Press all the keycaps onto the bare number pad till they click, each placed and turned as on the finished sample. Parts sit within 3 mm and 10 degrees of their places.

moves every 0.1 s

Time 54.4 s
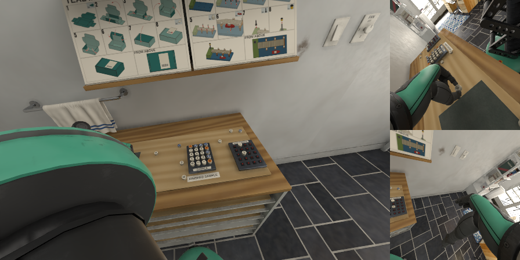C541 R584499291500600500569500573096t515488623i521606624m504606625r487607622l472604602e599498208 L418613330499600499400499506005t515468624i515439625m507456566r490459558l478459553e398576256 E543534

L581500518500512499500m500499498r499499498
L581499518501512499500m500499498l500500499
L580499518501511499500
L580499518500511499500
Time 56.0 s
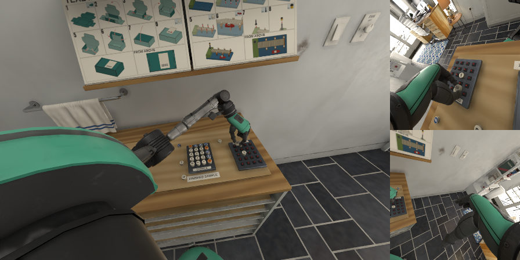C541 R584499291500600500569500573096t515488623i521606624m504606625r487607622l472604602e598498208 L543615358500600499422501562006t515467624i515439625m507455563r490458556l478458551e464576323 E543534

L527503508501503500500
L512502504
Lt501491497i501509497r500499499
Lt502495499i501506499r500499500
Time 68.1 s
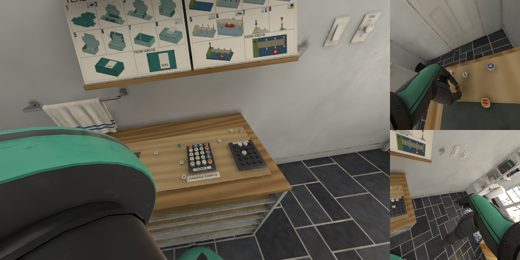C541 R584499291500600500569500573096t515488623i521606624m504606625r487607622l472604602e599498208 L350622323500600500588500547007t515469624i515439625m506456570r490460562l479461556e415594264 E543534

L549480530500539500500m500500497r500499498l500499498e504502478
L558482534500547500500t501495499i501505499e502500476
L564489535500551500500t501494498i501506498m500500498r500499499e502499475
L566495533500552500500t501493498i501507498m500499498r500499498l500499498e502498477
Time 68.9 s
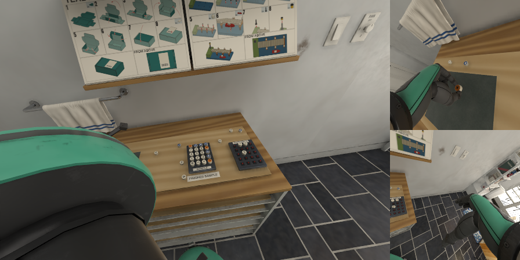C541 R584499291500600500569500573096t515488623i521606624m504606625r487607622l472604602e599498208 L397614347500600499568500426006t516468624i516440625m506456564r490458557l478458552e414591248 E543534

L566500520501553500500e485486499
L566501517501552499500e482486506
L567500515500552499500e480486514
L567499513500553499500e481486524
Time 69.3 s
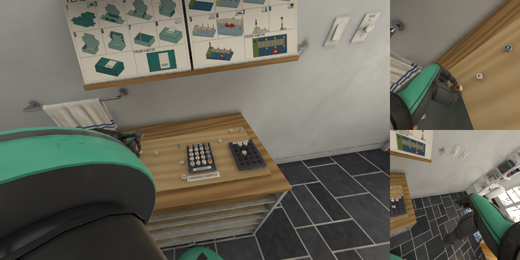C541 R584499291500600500569500573096t515488623i521606624m504606625r487607622l472604602e599498208 L423614355499600499502499400006t516468624i516439625m506455563r490457556l478458551e407586251 E543534

L567500510500553499500
L566501507500553499500
L567500505500553499500
L567499503500552499500
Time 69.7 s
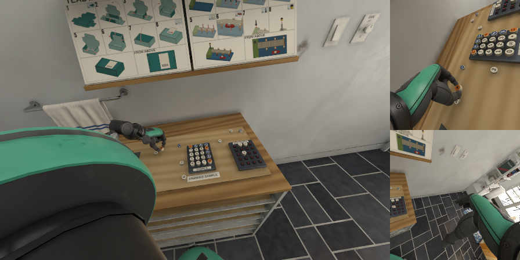C541 R584499291500600500569500573096t515488623i521606624m504606625r487607622l472604602e599498208 L447615358499600500442499419006t516468624i516439625m506455563r490457556l478458551e401581266 E543534

L567499500500552499500
L567500498500552499500
L568500495500553499500
L566500493500551500500
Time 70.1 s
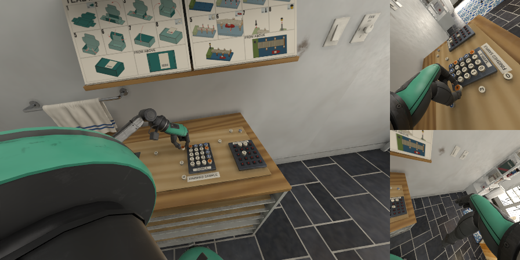C541 R584499291500600500569500573096t515488623i521606624m504606625r487607622l472604602e599498208 L478615357500600500401500487006t516468624i516439625m506455563r490457556l478458551e403574291 E543534

L557499493500545500500e529481562
L548499493500539500500e535491549
L544499493500535499500e544508536
L547499491500536499500e555518530
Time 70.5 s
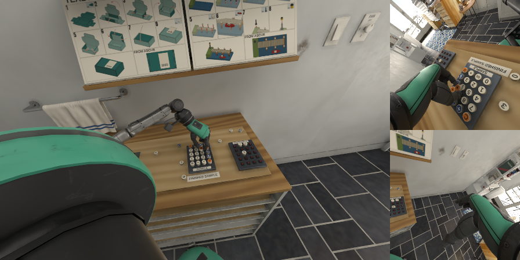C541 R584499291500600500569500573096t515488623i521606624m504606625r487607622l472604602e598498208 L499615353499600500410499543006t516468624i516439625m506455563r490457556l478458551e417570312 E543534

L552500488500539499500
L558501485500543500500
L564501482500547500500
L563500479500546500500e583495517
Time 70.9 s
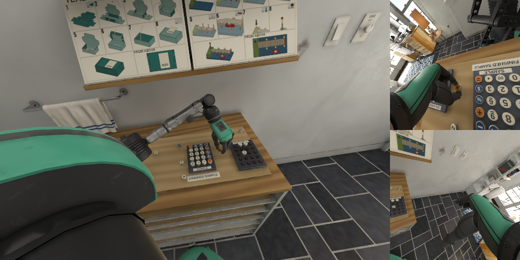C541 R584499291500600500569500573096t515488623i521606624m504606625r487607622l472604602e599498208 L522615347500600499449500586006t516468624i516439625m506455563r490457556l478458551e447576322 E543534

L556500480501541499500e570483514
L540500485501530499500e549479510
L523501491501518500500e529485506
L509500496500508500500e513492503
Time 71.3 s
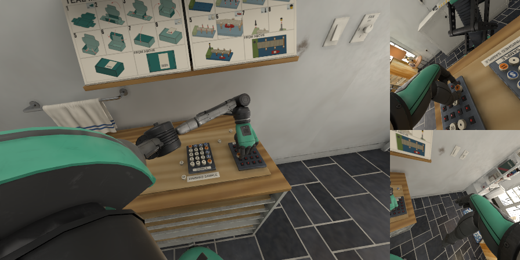C541 R584499291500600500569500573096t515488623i521606624m504606625r487607622l472604602e598498208 L539615340500600500492500600006t516468624i516439625m506455563r490457556l478458551e469570326 E543534

Lt502491498i501509497r500499499
Lt501495499i500506498
L500500500t501496499i500504499m500501502r500500501l501501501
Lm500501503r500501502l501501502
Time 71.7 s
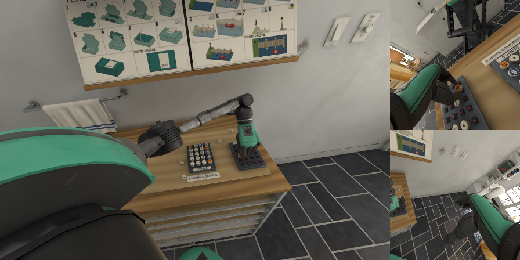C541 R584499291500600500569500573096t515488623i521606624m504606625r487607622l472604602e599498208 L540615340500600500494500600007t516469624i515439625m506455563r490457556l478458551e470569326 E543534

Lm500501503r500501503
Lm500500503r500501502l500501502
hold
hold
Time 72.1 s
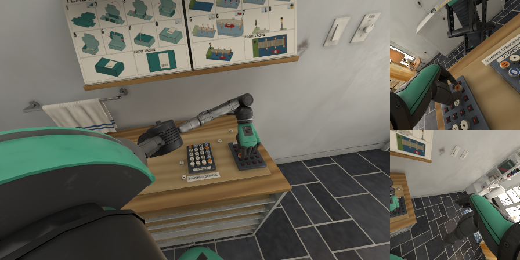C541 R584499291500600500569500573096t515488623i521606624m504606625r487607622l472604602e598498208 L540615340500600500494500600006t516468624i515439626m506456567r490458559l478460554e470569326 E543534

L501503499
L502507499500501500500
L502511499
L502511500
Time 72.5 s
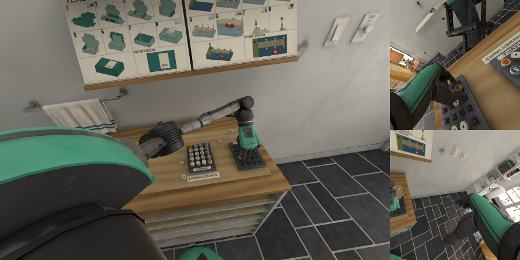C541 R584499291500600500569500573096t515488623i521606624m504606625r487607622l472604602e598498208 L541619339500600500495500600006t516468624i515439626m506456567r490458559l478460554e471570326 E543534

L500510500
L500507500
hold
Li501506498
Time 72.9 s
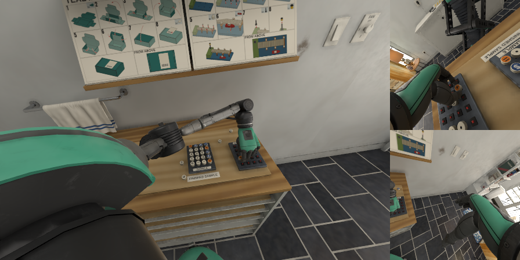C541 R584499291500600500569500573096t515488623i521606624m504606625r487607622l472604602e599498208 L541621340500600500495500600006t516468624i516439626m506456567r490458559l478460554e472571325 E543534

Lt500494499i501507498
Lt500493498i501508498m500500499r500499499l501499499
Lt500492498i501508498m500500498r500499498
Lt500491497i501509497m500500497l500499498
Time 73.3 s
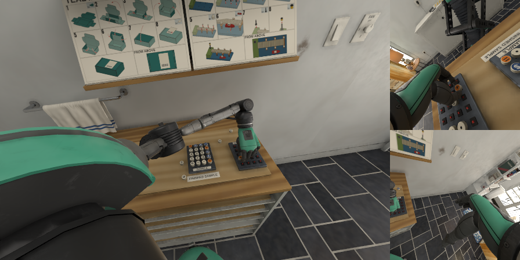C541 R584499291500600500569500573096t515488623i521606624m504606625r487607622l472604602e599498208 L541621340500600500495500600006t516468624i516439625m507456566r490458558l479459553e471571325 E543534

Lt500490497i501510497r500499498
Lm500499498
Li502510497l500500499
Lt500495499i501505499
L500500500t501500500i500501500m500501501r500500501l500500501
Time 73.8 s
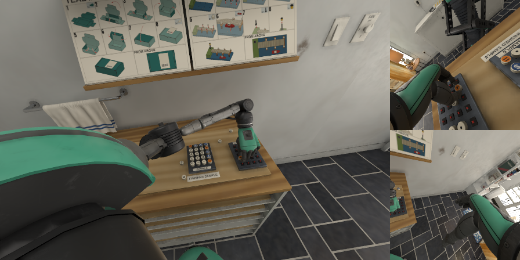C541 R584499291500600500569500573096t515488623i521606624m504606625r487607622l472604602e599498208 L541621340500600500495500600006t516468624i516439626m507455563r490457556l478459551e471571325 E543534

L500499500t500501500i500499500l500500501
Lt500502500i500499500
L500496500t500502500i500498500
L500492499t500502500i499498500
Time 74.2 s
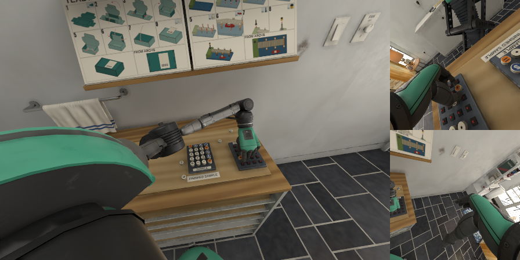C541 R584499291500600500569500573096t515488623i521606624m504606625r487607622l472604602e598498208 L541620340500600500495500600009t516471624i516437626m507456564r490457558l478458552e471571325 E543534

L500488501502500500500
L500489505505500500500i500497500m500501504r500500502l500500501
L500492509507500500500t499501500m500500504r500502505l501503503
L500496510507500501500m500500503l501501503
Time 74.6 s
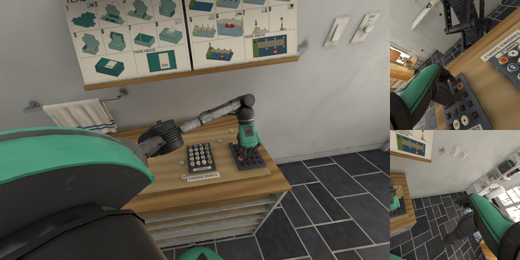C541 R584499291500600500569500573096t515488623i521606624m504606625r487607622l472604602e599498208 L541616342500600507495493600012t516472624i515434626m507457568r490458561l478460554e470569326 E543534

L500501508505500501500m500500502r500500503
L500507504m500500502r500500502l500500502
L500513501m500500502r500500502
L500517500m500500502l500500502
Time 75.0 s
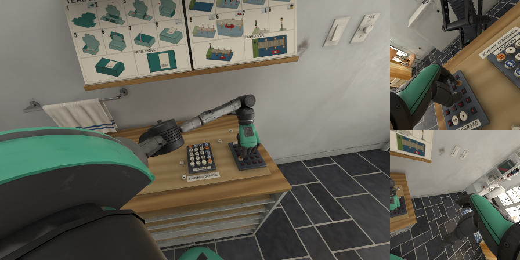C541 R584499291500600500569500573096t515488623i521606624m504606625r487607622l472604602e599498208 L542618344500600509495491599011t515472624i516435625m507457570r490459564l478460557e471569327 E543534

L499519501i499499500m500500502r500500502
L499519503m500500502r500501501l501500502
Li498495502m499500502r500501501
Li498493503m499500502r500501501
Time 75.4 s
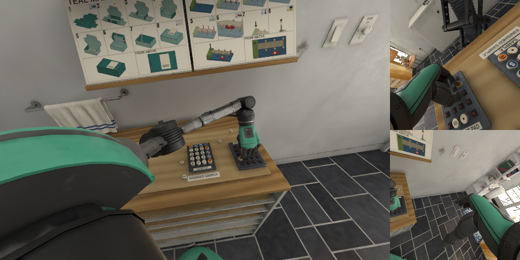C540 R584499291500600500569500573096t515488623i521606624m504606625r487607622l472604602e599498209 L542618344500600508495492600010t515472624i516439623m506457572r490459565l479460559e472569327 E543534

Li498492503m500500502l500501501
L499515505i498491503
L499507505i498490503
L499499505i498490503
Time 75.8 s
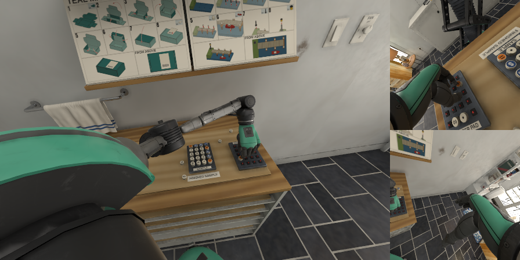C541 R584499291500600500569500573096t515488623i521606624m504606625r487607622l472604602e599498209 L542618344500600509495491600011t515472624i515437624m507457574r490460566l479461559e472569327 E543534

L499497506501498500500i498490503
L500496508500494499500
L499494517498485499500
L499491529496476499500i500499500
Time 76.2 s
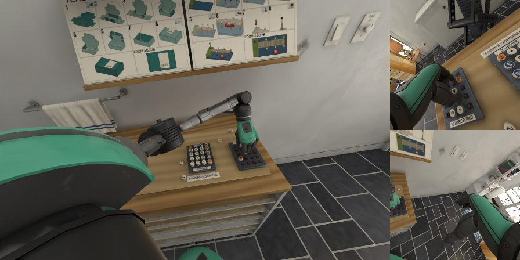C541 R584499291500600500569500573096t515488623i521606624m504606625r487607622l472604602e598498208 L541616348499600507482493598015t515472624i514427627m507457574r490460566l478461559e471568327 E543534

L498490543495466498500i501505499
L497492551496460497500i501506498
L496495556497456497500
L496497556499455498500
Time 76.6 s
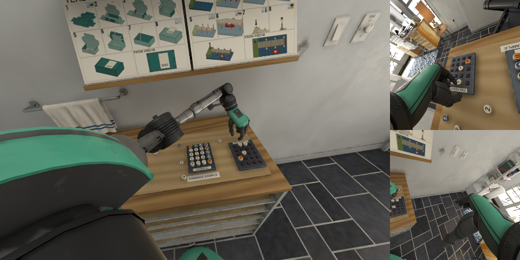C541 R584499291500600500569500573096t515488623i521606624m504606625r487607622l472604602e599498208 L540613368500600500433500574013t515473624i515433625m507457574r490460566l478461559e470565328 E543534

L496501555500455499500
L496504554501457499500
L497507548501462499500
L498509539502468500500
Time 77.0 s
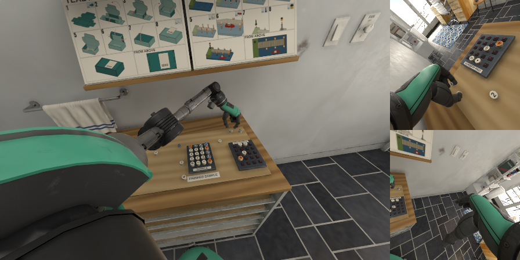C541 R584499291500600500569500573096t515488623i521606624m504606625r487607622l472604602e599498208 L539615388500600499404501527013t515473624i515433625m507457574r490460566l478461559e471562330 E543534

L499507526502479500500
L500504514501489500500
L500501505501496500500
hold
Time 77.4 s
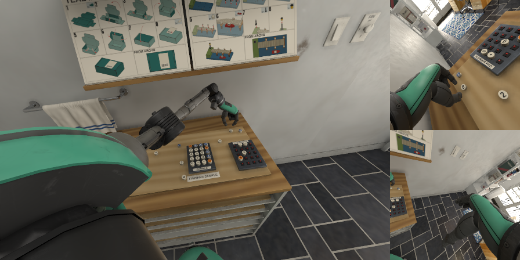C541 R584499291500600500569500573096t515488623i521606624m504606625r487607622l472604602e598498208 L539617393500600500401500512013t515473624i515433625m507457574r490460566l478461559e472561330 E543534

hold
hold
L500500500
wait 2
L504509498
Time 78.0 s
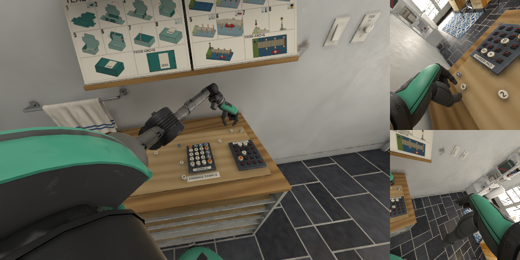C541 R584499291500600500569500573096t515488623i521606624m504606625r487607622l472604602e598498208 L539617393500600500401500512013t515473624i515433625m507457574r490460566l478461559e471561330 E543534

L508518497
L508522496
L504519499
L500514500
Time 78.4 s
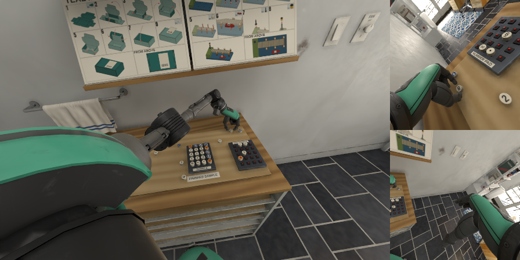C541 R584499291500600500569500573096t515488623i521606624m504606625r487607622l472604602e598498208 L541625392500600500401500512013t515473624i515433625m507457574r490460566l478461559e476562328 E543534

L500509500
hold
hold
Lt500498500i500502500
Lt501494499i501506499m500500498r500500498l500499498
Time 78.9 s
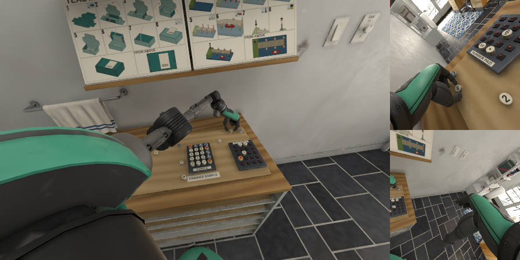C541 R584499291500600500569500573096t515488623i521606624m504606625r487607622l472604602e599498208 L542626392500600500401500513012t515473624i515434625m507457574r490460566l478461559e478561328 E543534

L499503500t501490498i502509498m500500497r500500497l501500497
Lt501491498i502510498m500500497l501499497
Lt499505501i499497501m499500502r500500502l500500502
Lt499508502i499496501m500500502r500500502l500500502
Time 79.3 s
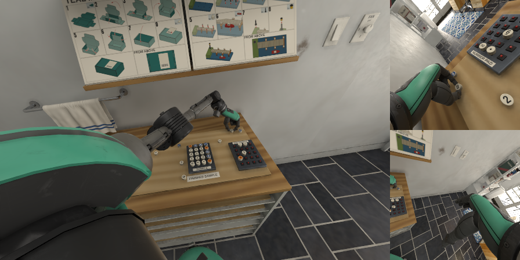C541 R584499291500600500569500573096t515488623i521606624m504606625r487607622l472604602e598498208 L542626392501600500401501513006t516467623i516437625m506457571r490460564l479461557e478561328 E543534

Lt499508502i499495501m500500502r500500502
Lt500499501i500500501m500500501l500500501
L500502499t500495500i500503500
L500501498t500495500i500504500
